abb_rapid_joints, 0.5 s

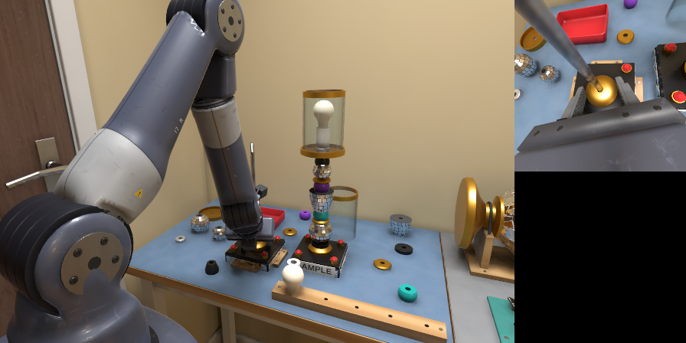R joints 7 50 115 143 32 13, 528 13 44, 67 24 -70, 34 -94 0, 57. Torso joints 461. Base. Camera -122 -348 458, 84 45 -29, 46 -89 -4
MoveAbsJ [7.2,50.1,114.6,143.2,32.5,12.6], vmax, fine, tool0;
g_MoveTo 57.0;
Set_torso [461.0];
Set_base [0.0,0.0,0.0];

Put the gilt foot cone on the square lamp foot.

MoveAbsJ [7.2,50.1,114.5,143.1,32.4,12.7], vmax, fine, tool0;
g_MoveTo 69.0;
Set_base [-0.2,0.1,0.0];
